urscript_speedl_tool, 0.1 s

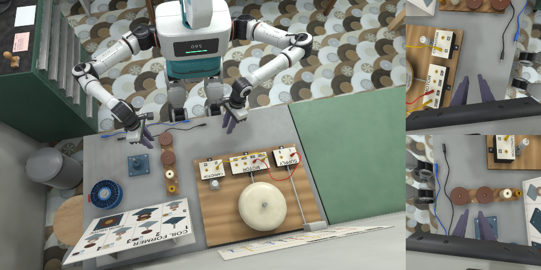R -229 1037 372, 23 96 -12, -3 -12 -99, 28. L 124 1039 446, -13 96 -26, -50 16 85, 28. Base. Camera 1135, 1 93 37, 100 -1 0

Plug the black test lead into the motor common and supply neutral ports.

speedl(in_tool([-0.177, -0.064, -0.028, 0.10, -0.67, -0.23]), a=5) # right
rq_move(199) # right
speedl(in_tool([0.090, 0.118, 0.004, -0.16, -0.57, 0.33]), a=5) # left
rq_move(199) # left
set_base([0.000, 0.000, 0.00])
